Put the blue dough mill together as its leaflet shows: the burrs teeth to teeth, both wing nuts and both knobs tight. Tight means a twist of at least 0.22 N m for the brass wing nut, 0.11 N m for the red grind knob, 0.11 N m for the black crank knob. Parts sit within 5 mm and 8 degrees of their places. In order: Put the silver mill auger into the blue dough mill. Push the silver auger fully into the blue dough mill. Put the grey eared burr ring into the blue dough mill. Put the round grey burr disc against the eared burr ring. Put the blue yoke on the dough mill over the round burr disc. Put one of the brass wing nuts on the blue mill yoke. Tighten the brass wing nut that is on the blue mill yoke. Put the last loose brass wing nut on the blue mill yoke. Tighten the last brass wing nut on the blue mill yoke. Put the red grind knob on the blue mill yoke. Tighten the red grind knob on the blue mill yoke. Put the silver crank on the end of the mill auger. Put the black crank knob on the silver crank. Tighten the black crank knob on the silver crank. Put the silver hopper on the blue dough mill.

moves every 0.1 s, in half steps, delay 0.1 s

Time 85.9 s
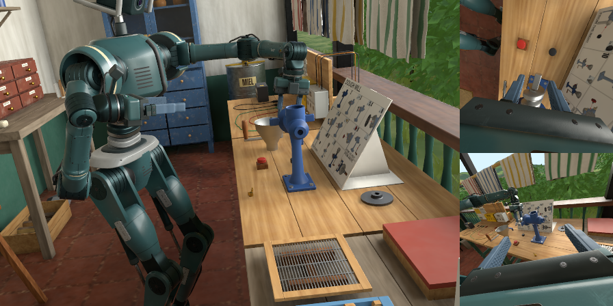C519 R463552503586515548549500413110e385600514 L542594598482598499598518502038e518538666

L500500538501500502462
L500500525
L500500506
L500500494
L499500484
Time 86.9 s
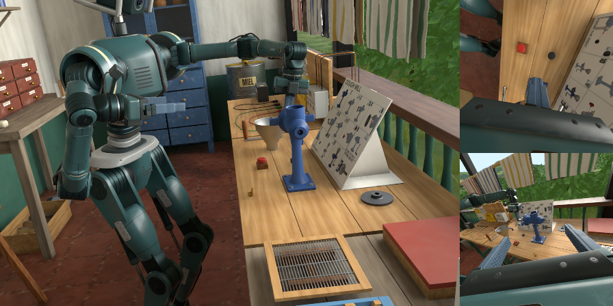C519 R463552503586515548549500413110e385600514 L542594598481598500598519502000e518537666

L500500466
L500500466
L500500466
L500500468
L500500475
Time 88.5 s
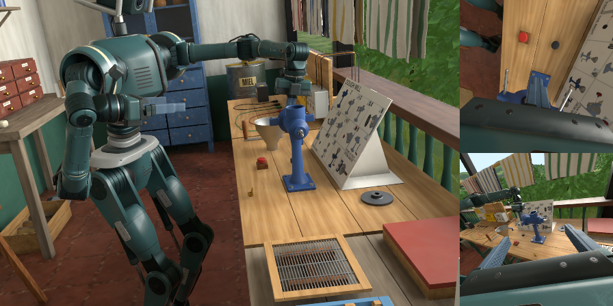C519 R463552503586515548549500413110e385600514 L542594590481598500598519502000e518537656

L499482557500500500540
L499480551500500500540
L498484540500500500540
L499492523500500500535
hold
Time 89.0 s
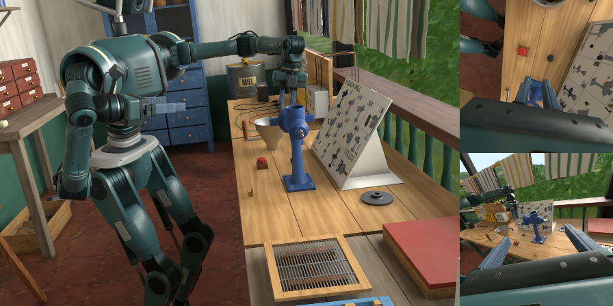C519 R463552503586515548549500413110e385600514 L542589603481598499598519502033e518535671

hold
L500500500
hold
hold
L504504518501506497540
L507508535503514495540
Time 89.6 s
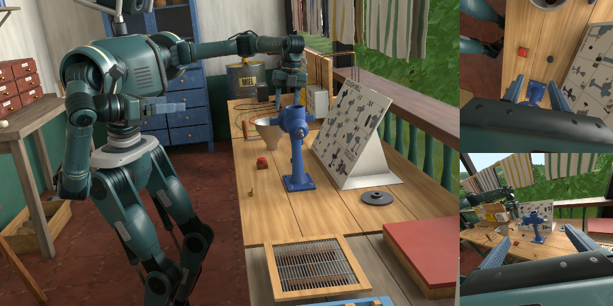C519 R463552503586515548549500413110e385600514 L542589603481598499598519502050e518535671

L514514556504522492540
L516516570506528492540
L520520582505532490539
L521520586507534489500
L522520588507534489500
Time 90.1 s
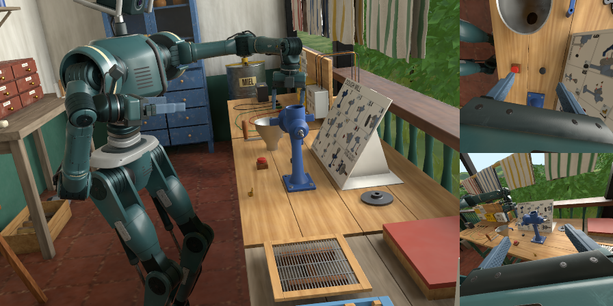C519 R463552503586515548549500413110e385600514 L545593618488599506598512483089e516536681

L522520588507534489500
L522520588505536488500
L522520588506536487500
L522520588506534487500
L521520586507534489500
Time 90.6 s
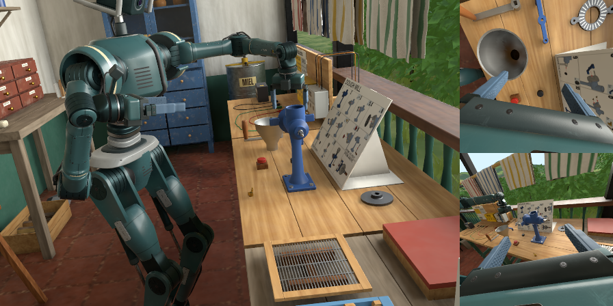C519 R463552503586515548549500413110e385600514 L551598641502599512588504453110e509537697

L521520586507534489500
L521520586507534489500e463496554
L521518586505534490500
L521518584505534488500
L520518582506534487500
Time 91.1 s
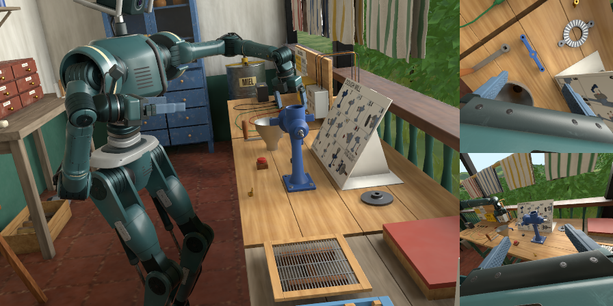C519 R463552503586515548549500413110e385600514 L556603663515598515570500428110e500537712

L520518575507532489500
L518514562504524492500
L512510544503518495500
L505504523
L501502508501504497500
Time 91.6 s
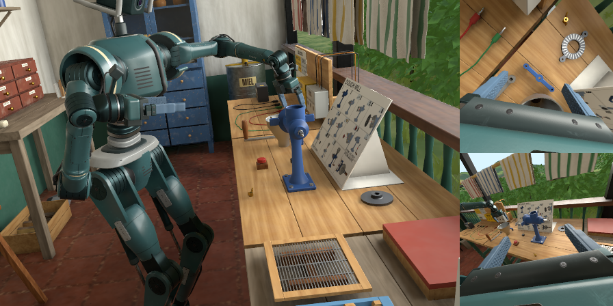C519 R463552503586515548549500413110e385600514 L561607681527596513550498413110e490538721

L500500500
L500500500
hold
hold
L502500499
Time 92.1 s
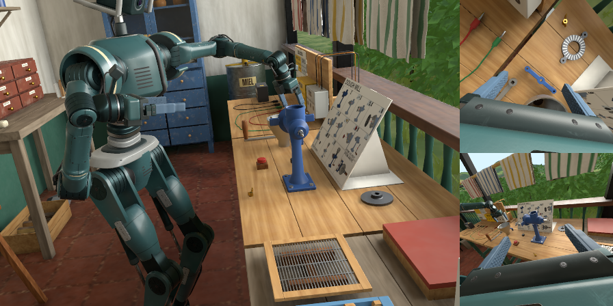C519 R463552503586515548549500413110e385600514 L561607682528595513548498412110e489538722

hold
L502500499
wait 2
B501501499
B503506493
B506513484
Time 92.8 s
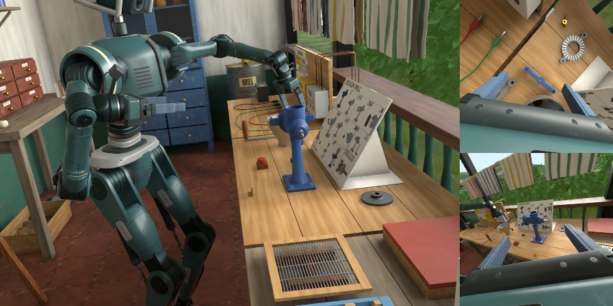C519 R463552503586515548549500413110e385600514 L561607681528595513548498412110e490538722

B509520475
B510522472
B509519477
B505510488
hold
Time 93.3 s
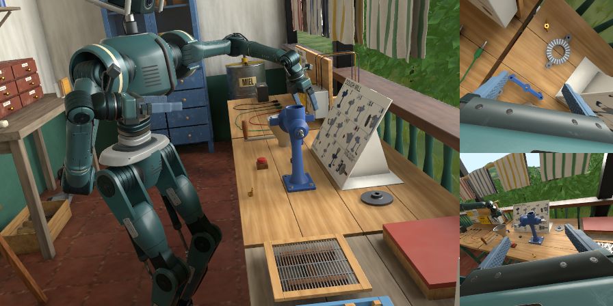C519 R462552505590515541542500409110e385600523 L574607676529595511541498409110e505538721

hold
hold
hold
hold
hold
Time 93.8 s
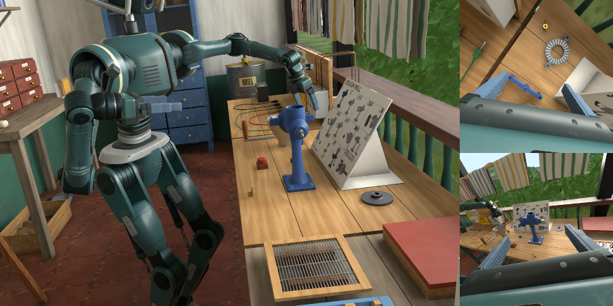C519 R462552505590515541542500409110e385600523 L574607675529595511541498409110e506538721

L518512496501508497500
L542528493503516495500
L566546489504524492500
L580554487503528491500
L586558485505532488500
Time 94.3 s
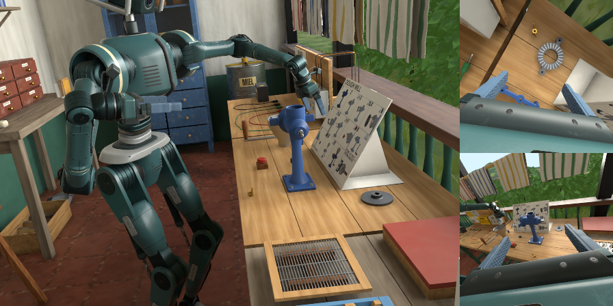C519 R462552505590515541542500409110e385600523 L584614674534594509529498404110e510540717

L585558483505532488500
L571550486503528491500
L554536491501520491500
L530518495502512493500
hold
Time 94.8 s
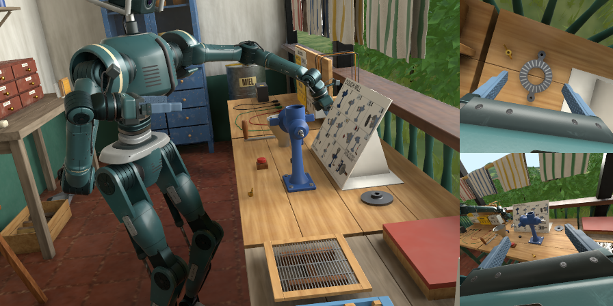C519 R462552505590515541542500409110e385600523 L602626671543590502505500400110e519547704

hold
hold
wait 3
L498502501
hold
hold
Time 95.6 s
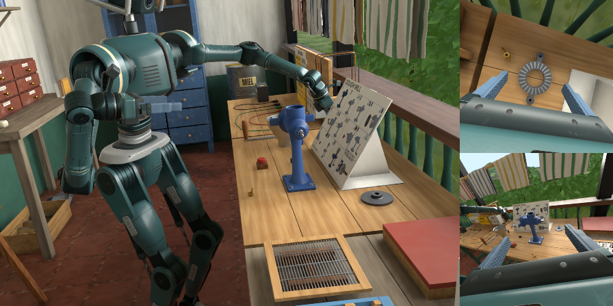C519 R462552505590515541542500409110e385600523 L602627670543590502505500400110e519547704

hold
L503510501
L506520500499502503500
L510532497
L510536499500502500500
L508538499
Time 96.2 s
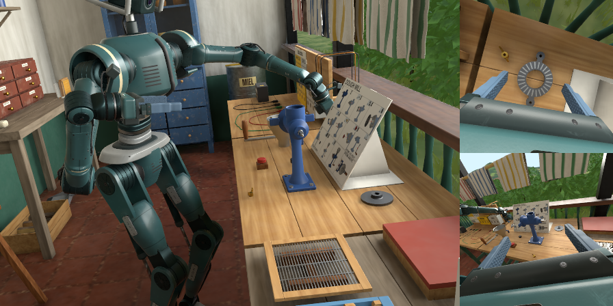C519 R462552505590515541542500409110e385600523 L603630670542591501504500400110e520549702

L508534499500502500500
L508530499
L506524500
L504516499
L503510501
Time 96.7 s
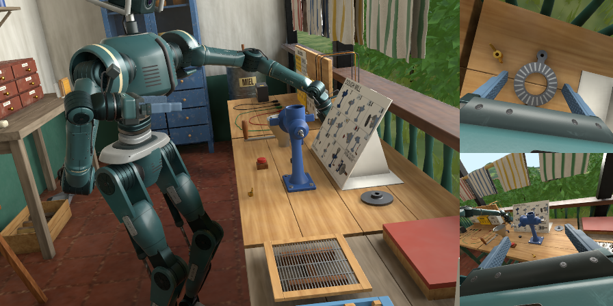C519 R462552505590515541542500409110e385600523 L605639670542591501503500400110e521554697

hold
L500502500
L500502500500500500469
hold
hold
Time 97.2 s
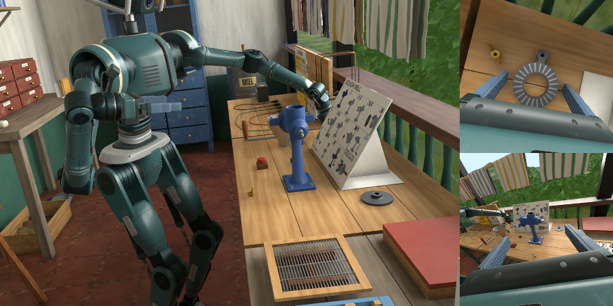C519 R462552505590515541542500409110e385600523 L605640671542591501503500400109e521554696

hold
hold
hold
L499494498
L499482498
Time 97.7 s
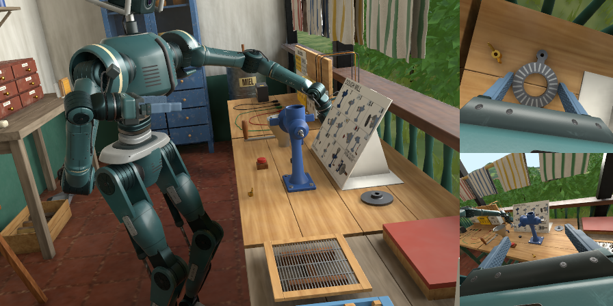C519 R462552505590515541542500409110e385600523 L605640671542591501503500400089e521554696

L503464501
L501448502e498468520
L501446502
L500454500
L500470500
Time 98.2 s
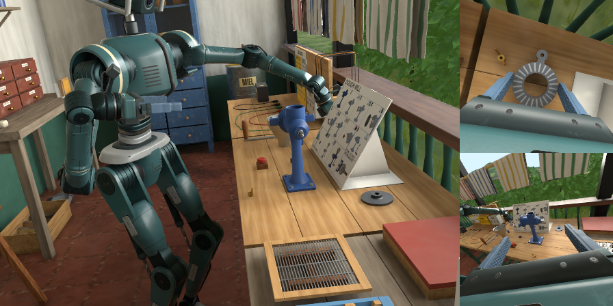C519 R462552505590515541542500409110e385600523 L605631671542591501503500400089e521549700

hold
hold
L500498500
hold
L492488501497500499500
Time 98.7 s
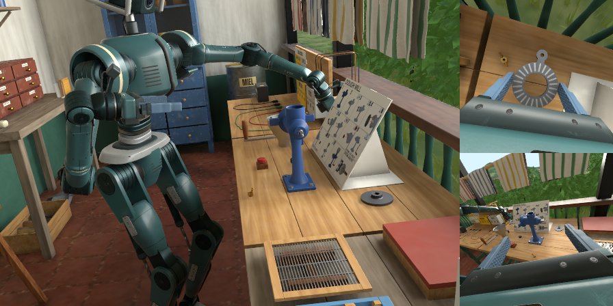C519 R462552505590515541542500409110e385600523 L605628671542591501503500400089e520548701

L477472501492502501500
L461450502484502501500
L446432501478504503500
L435418502473504502500
L429412500472504503500
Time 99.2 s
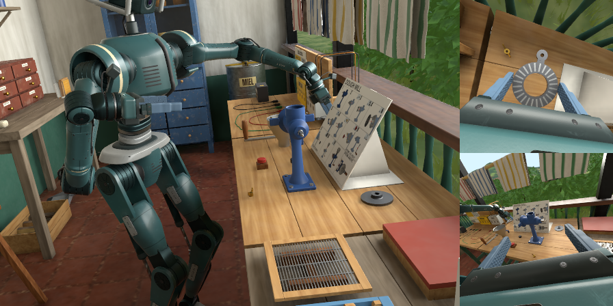C519 R462552505590515541542500409110e385600523 L595615671541590487501485401089e511542716

L427410500472504503500
L429412500474504504500
L437422501476504504500
L452440501480504502500
L468460500486502502500
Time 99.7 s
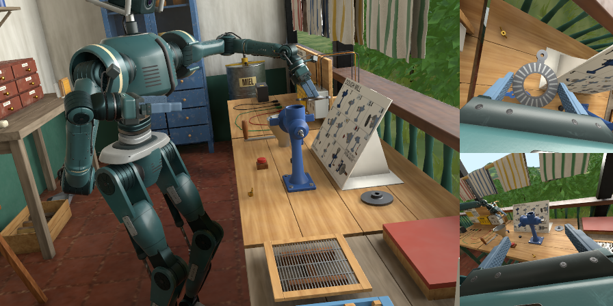C519 R462552505590515541542500409110e385600523 L578594671539586466499464407089e495537730

L485480499494502502500
hold
hold
hold
B500499501
B500495503
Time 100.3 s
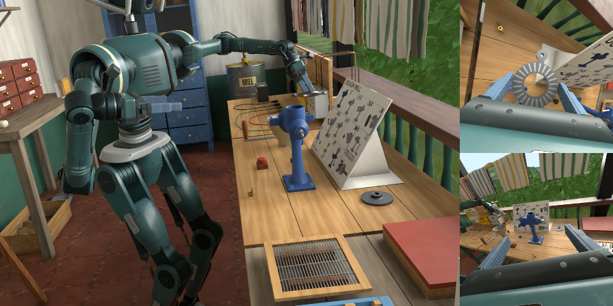C519 R462552505590515541542500409110e385600523 L577592671538585464498462408089e493536731

B500490507
B500484511
B500479514
B500474517
B499471520
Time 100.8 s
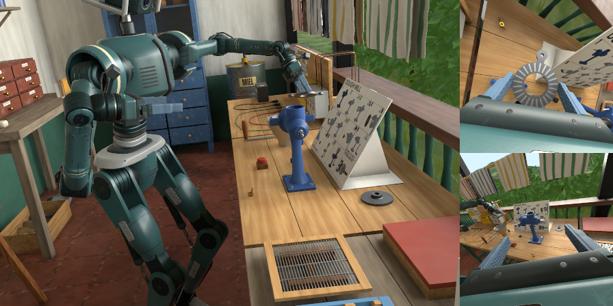C519 R462552501589515544544500410110e385600517 L572592670539585465501462408089e487536728

B500468523
B500465525
B500463526
B500462526
B500461526
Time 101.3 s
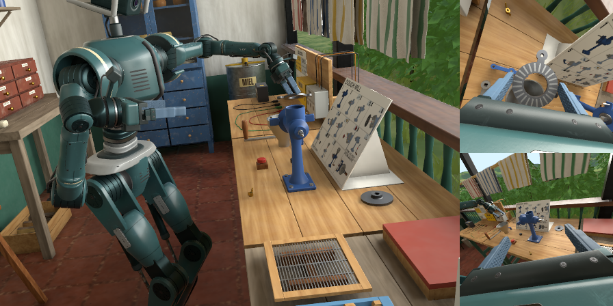C519 R464552491585515551551500414110e386600500 L560592668541585468509462408089e470536719

B500462526
B500464525
B500466524
B500469522
B500472519
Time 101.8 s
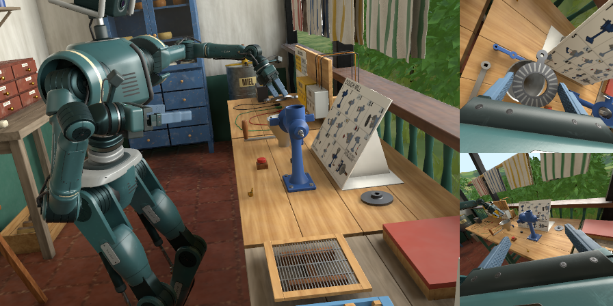C519 R467552479580515558559500419110e389600480 L546592664544585472517462409089e452536706

B500477516
B500481513
B500487510
B500492506
hold
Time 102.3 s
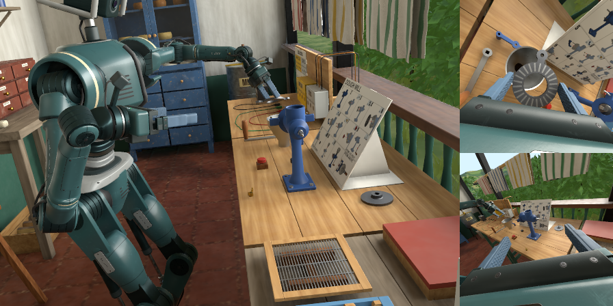C519 R470552471576515563564500423110e391600468 L538592661546585475522462410089e441536698

hold
hold
hold
hold
L500498487493502498500
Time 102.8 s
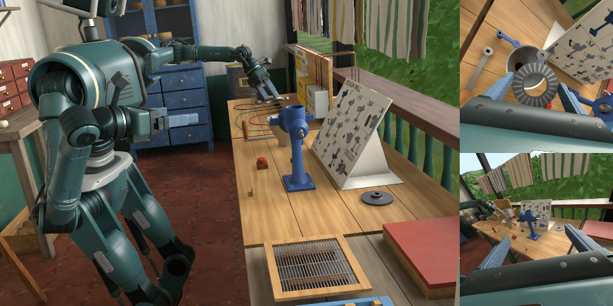C519 R470552471576515563564500423110e391600468 L538592661546585475523462410089e441536698

L503496470484502497500
L504496455473504496500
L506494441467504496500
L507492437463504495500
L506492433462506493500
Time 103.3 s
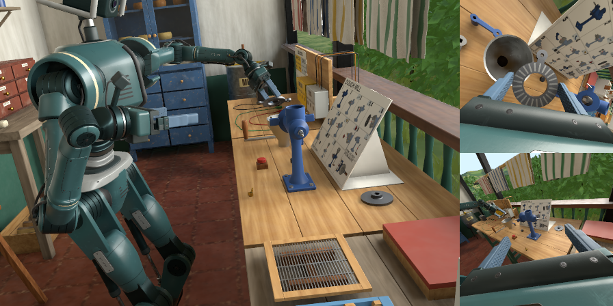C519 R470552471576515563564500423110e391600468 L539591649547576455519441421089e442537697

L506492433462506491500
L505490431460506494500
L506490433460506494500
L506490433460506494500
L506488435460506494500
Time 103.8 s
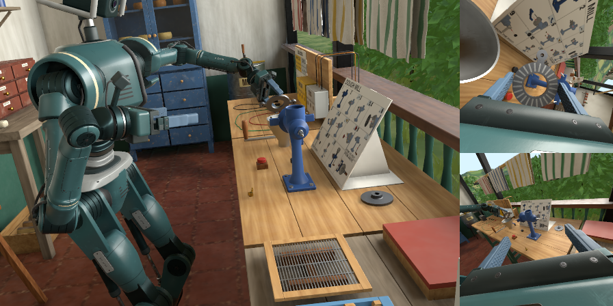C519 R470552471576515563564500423110e391600468 L541590633549555432512419443089e446538696

L506486435460506494500
L504486436460506494500
L504488436460506492500
L505488437460504492500
L506488439460504494500
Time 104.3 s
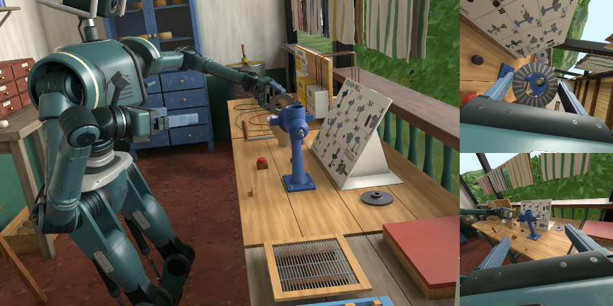C519 R470552471576515563564500423110e391600468 L542588617547525415505403474089e452544693

L506488441465504495500
L506492441471504495500
L507498443480502496500
L506502448487502498500e524522477
L504504459
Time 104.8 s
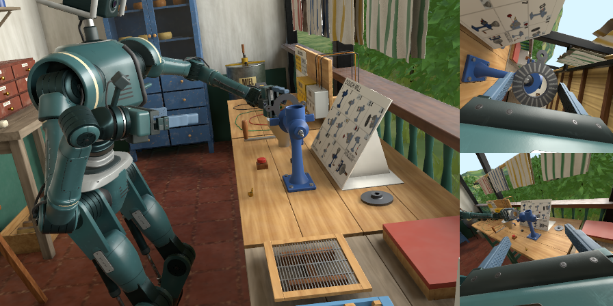C519 R470552471576515563564500423110e391600468 L544587600545500411501400500089e461555686

L503502470
L501502483
hold
hold
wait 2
L499506498
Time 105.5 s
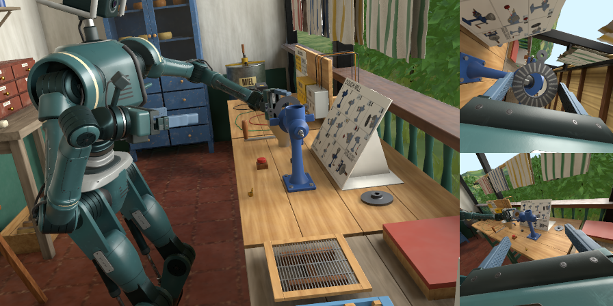C519 R470552471576515563564500423110e391600468 L545587596545500411500400501089e463557684

L499512498
L499516496
L496516495
L496514493501500502500
L497508490
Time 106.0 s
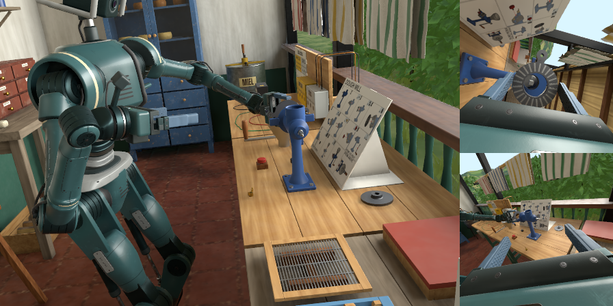C519 R470552471576515563564500423110e391600468 L544591595545500411501400501089e464558683

L499504490
L501500489
L501498489
L501498489
L499498490
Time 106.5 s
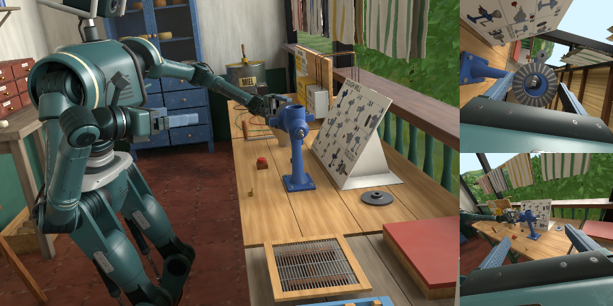C519 R470552471576515563564500423110e391600468 L544592592545501411501400500089e464559682

L499500492
hold
hold
hold
L500498494
L500498485
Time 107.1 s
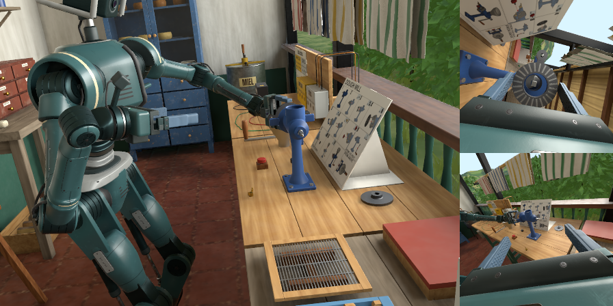C519 R470552471576515563564500423110e391600468 L544592591545501411502400500089e465560681

L498498475
L501500470
L500500468
L500500468
L501500470
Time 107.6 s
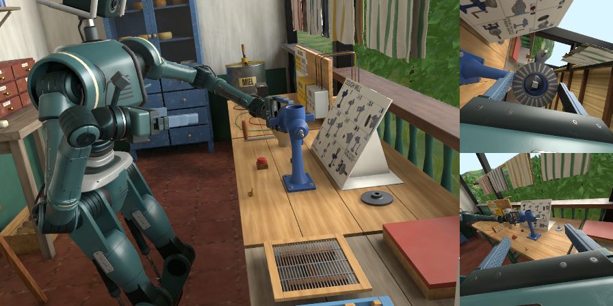C519 R470552471576515563564500423110e391600468 L544592584545501411501400500089e467562679

L500500473
L500500479
L501500483
L500500487
L499500492
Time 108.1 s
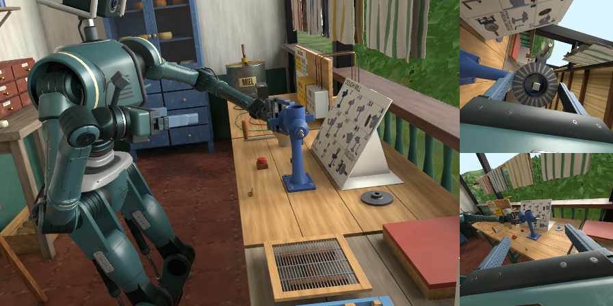C519 R470552471576515563564500423110e391600468 L544592579545501411501400500089e469564676

L499500492499500498500
hold
hold
L500500494499500498520
hold
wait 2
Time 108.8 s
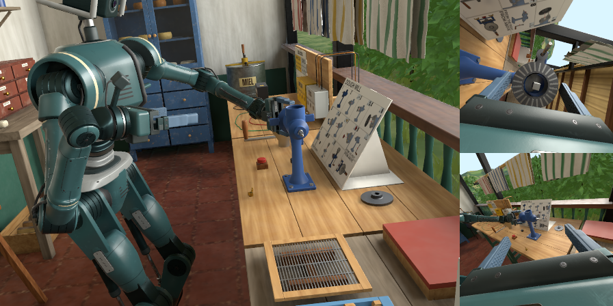C519 R470552471576515563564500423110e391600468 L544592577545501411501400500106e469565675

hold
L501500508
L499500517
L499498530
L498494539
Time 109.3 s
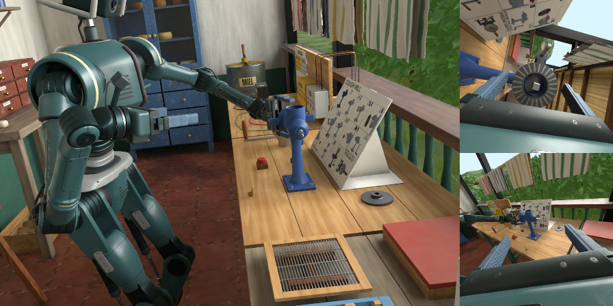C519 R470552471576515563564500423110e391600468 L544592579545500411501400500109e468564676

L499488549
L497482558
L499478561
L498478559
L499484549
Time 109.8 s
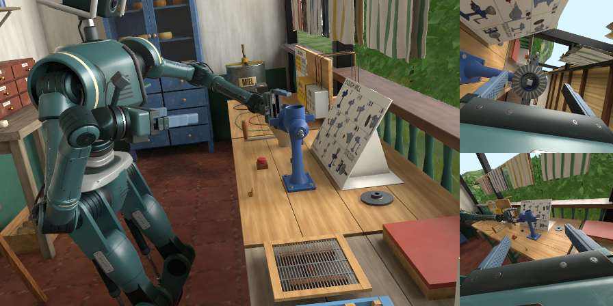C519 R470552471576515563564500423110e391600468 L544588592545500411501400500109e464559683

L499488536
L500494519
hold
L500500500
Le506494498
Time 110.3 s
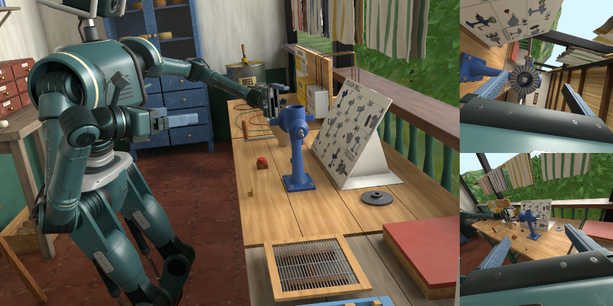C519 R470552471576515563564500423110e391600468 L544586600545500411501400500109e461555686

hold
hold
hold
L499486515500500500460
L498470532500500500460
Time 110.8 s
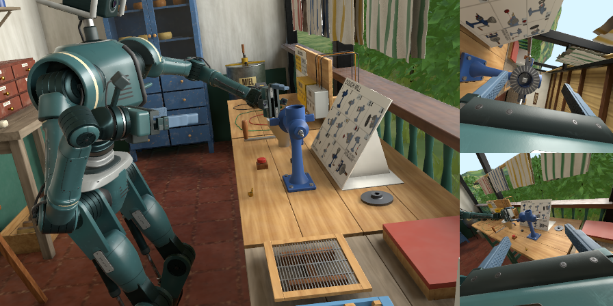C519 R470552471576515563564500423110e391600468 L544586600545500411501400500108e461554687

L498452551500500500460
L497442562500500500460
L495432571500500500467
L494428573
L495428575500502500500
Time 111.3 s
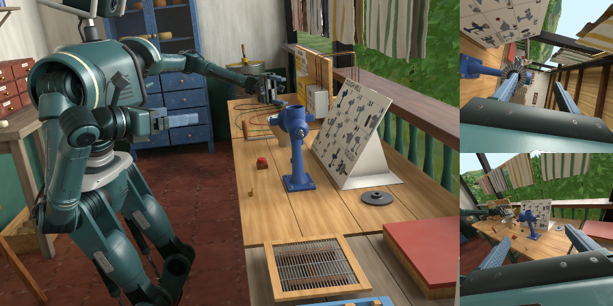C519 R470552471576515563564500423110e391600468 L543573613546500411501400500067e454546692

L495428577
L496430573
L496436566
L496448554
L498460540500500500500
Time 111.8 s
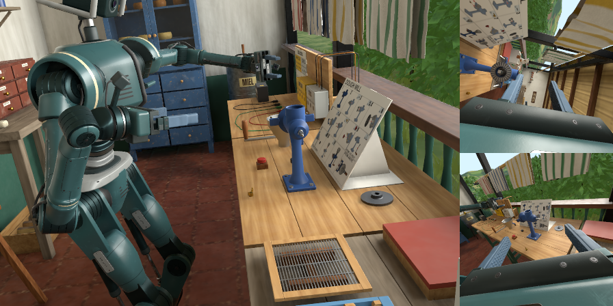C519 R470552471576515563564500423110e391600468 L542555632545501411501400500052e445539696

L499478523
hold
hold
hold
hold
B502497499
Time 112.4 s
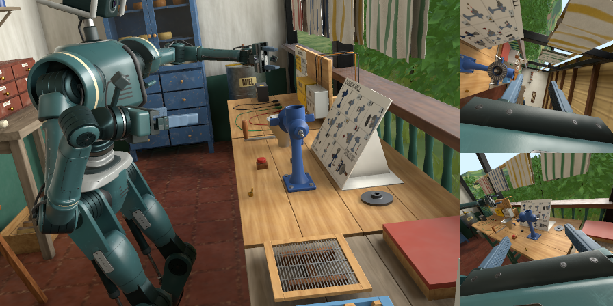C519 R470552471576515563564500423110e391600468 L542550638545500411501400500052e443537697

B503494497
B505490496
B507487495
B509483494
B510480493
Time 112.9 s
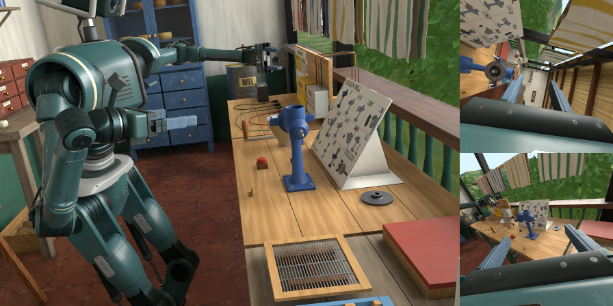C519 R470552466577515562563500422110e391600465 L544550631544500410501400500052e446537693

B511477492
B513474491
B515472489
B516469488
B516467488
